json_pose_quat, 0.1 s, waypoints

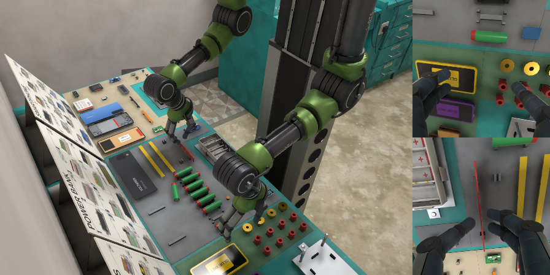R 256 -167 862, 3 0 -100, 100 0 3, 16, tips 0 -17 145, 12 16 147, -12 16 147. L 314 246 883, 13 1 -99, -99 0 -13, 88, tips 0 53 145, 12 -52 146, -12 -52 146. Base. Camera 695 623 1670, -42 -61 -67, -83 56 2
{"right": {"position": [0.256, -0.167, 0.862], "rotation": [0.011, 0.707, 0.707, 0.012], "gripper": 0.016, "thumb": [0.000, -0.017, 0.145], "index": [0.012, 0.016, 0.147], "middle": [-0.012, 0.016, 0.147]}, "left": {"position": [0.314, 0.246, 0.883], "rotation": [0.047, -0.704, 0.707, -0.043], "gripper": 0.088, "thumb": [0.000, 0.053, 0.145], "index": [0.012, -0.052, 0.146], "middle": [-0.012, -0.052, 0.146]}, "base": [0.000, 0.000, 0.000]}

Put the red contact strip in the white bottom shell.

{"right": {"position": [0.256, -0.149, 0.862], "rotation": [0.012, 0.705, 0.709, 0.015], "thumb": [0.000, -0.018, 0.145], "index": [0.012, 0.016, 0.146], "middle": [-0.012, 0.017, 0.146]}, "left": {"position": [0.314, 0.247, 0.884], "gripper": 0.090, "thumb": [0.000, 0.054, 0.145], "middle": [-0.012, -0.053, 0.146]}, "base": [0.001, 0.000, 0.000]}
